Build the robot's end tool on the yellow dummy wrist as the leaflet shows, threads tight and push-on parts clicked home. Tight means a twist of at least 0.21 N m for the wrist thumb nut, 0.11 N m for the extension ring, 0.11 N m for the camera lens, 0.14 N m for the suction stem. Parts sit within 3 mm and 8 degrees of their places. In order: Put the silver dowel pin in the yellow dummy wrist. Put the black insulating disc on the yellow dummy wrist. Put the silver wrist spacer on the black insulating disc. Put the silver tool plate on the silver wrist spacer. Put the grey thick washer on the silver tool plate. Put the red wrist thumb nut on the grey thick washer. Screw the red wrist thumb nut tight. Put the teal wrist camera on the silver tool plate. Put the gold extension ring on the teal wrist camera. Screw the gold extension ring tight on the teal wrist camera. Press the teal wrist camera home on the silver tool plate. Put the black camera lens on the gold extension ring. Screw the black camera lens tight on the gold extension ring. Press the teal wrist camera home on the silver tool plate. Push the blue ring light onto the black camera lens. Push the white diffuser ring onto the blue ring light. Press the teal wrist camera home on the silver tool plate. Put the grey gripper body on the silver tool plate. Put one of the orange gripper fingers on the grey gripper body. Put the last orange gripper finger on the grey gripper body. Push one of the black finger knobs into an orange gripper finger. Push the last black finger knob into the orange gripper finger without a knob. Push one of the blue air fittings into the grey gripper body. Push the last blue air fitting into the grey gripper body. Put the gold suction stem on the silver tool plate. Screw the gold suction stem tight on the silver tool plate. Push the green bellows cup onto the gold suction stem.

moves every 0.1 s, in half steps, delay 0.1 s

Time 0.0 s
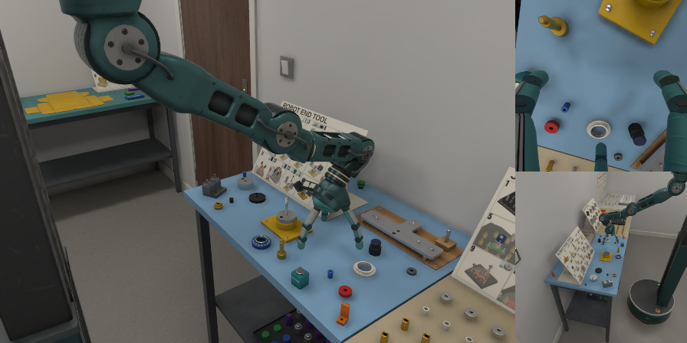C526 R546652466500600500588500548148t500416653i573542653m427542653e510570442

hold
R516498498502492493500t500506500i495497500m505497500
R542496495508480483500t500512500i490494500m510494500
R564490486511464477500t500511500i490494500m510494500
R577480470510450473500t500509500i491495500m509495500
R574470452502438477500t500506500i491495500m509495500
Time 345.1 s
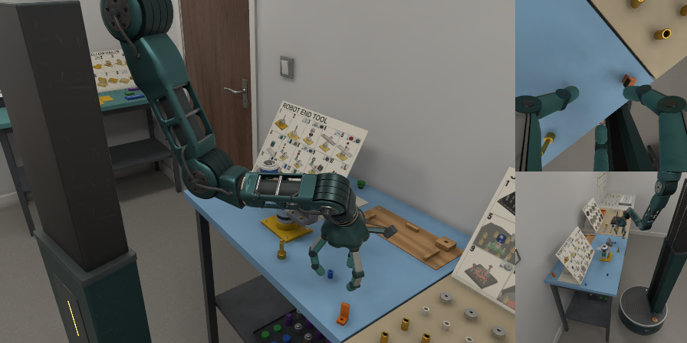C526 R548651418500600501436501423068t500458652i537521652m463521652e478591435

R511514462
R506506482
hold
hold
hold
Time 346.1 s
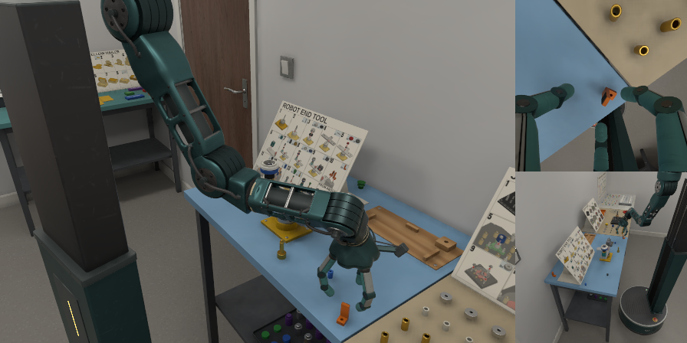C526 R550653413500600500438500422068t500446652i531518653m468519653e481589432

Ri492495499m508495499
Rt500499500m507496499
hold
hold
hold
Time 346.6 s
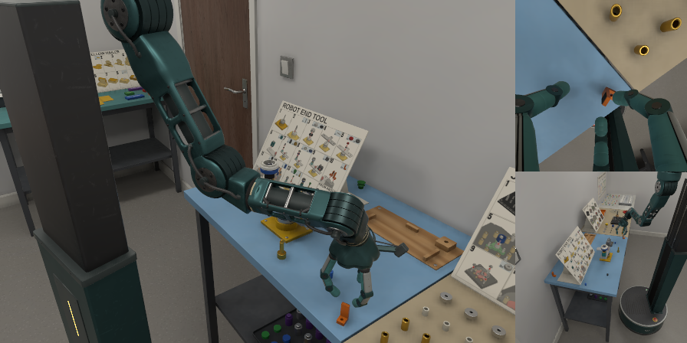C526 R550653413500600500438500422055t500444652i523513653m477513652e481589432

R498514500500494500500
R498530500500488500500
R498536500
R500532500
R500520500
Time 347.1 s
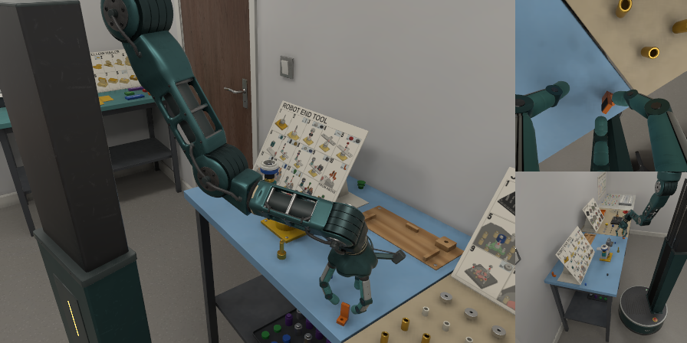C526 R549660414500600500442500419055t500444652i523513653m478513652e483588431

hold
hold
hold
Ri491495500m509495500
hold
hold
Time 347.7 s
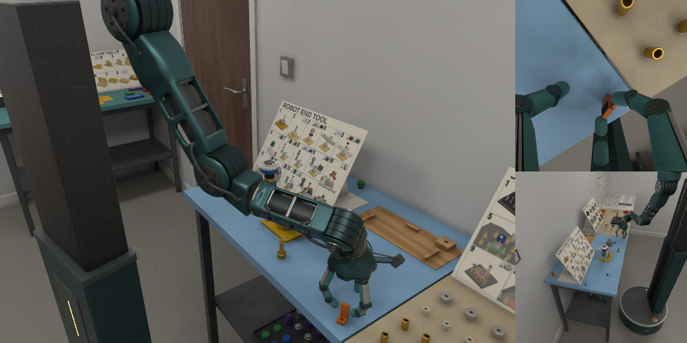C526 R549661414500600500442500419049t500444652i519511653m481511653e483588431

hold
Ri496497499m504497499
Ri494496498m506496498
Ri492495496m508496497
Ri491495495m509495496
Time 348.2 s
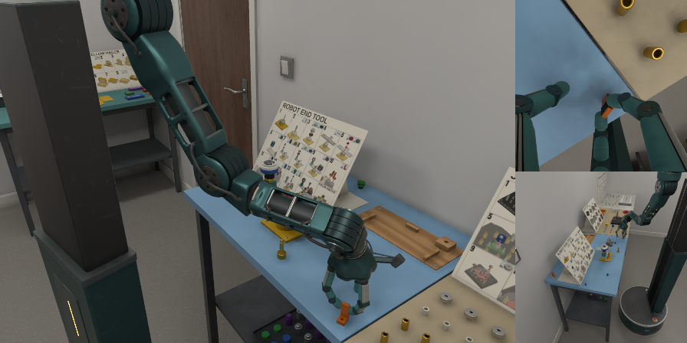C526 R549661414500600500442500419044t500444652i515509653m485509653e483588431

Ri490494494m510494495
Ri489494494m511494495
hold
hold
R501480504500496500500
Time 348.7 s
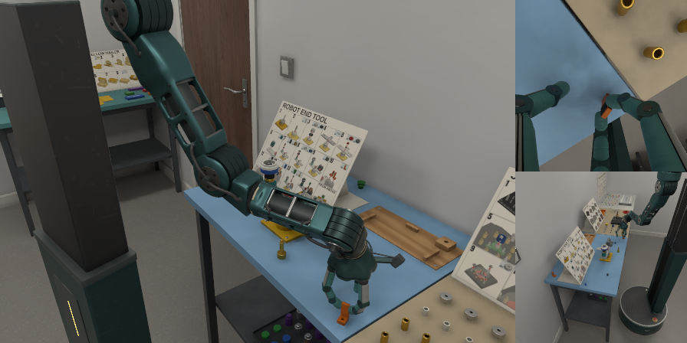C526 R549661414500600500442500419043t500444652i514508653m485509653e483588431

R501460510500492500500
R499460527500482500500
R498470542500470500500
R498474548500464500500
R500476548500464502500
